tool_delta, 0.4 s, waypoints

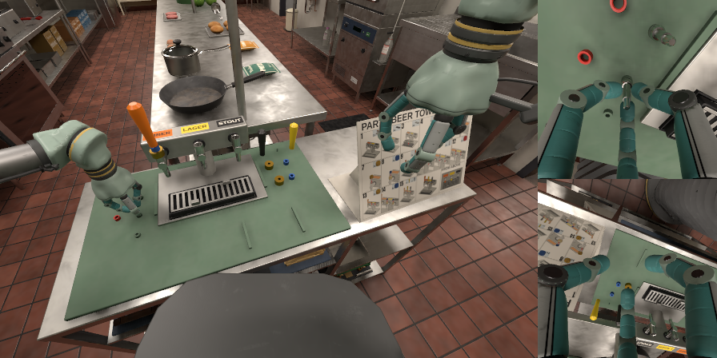R 229 238 272, 0 100 0, -99 0 -17, 45, tips 0 -31 146, 26 16 146, -26 15 146. L -395 527 361, 0 100 0, 25 0 97, 13, tips 0 14 146, 13 -7 146, -13 -8 146. Base. Head 0 48. Camera 1383, 0 74 67, 100 0 0

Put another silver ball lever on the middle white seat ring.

R500500500500500500501t500501500i500500500m500500500 L499500484500500503488t500493500i495503500m506503500 B500500500
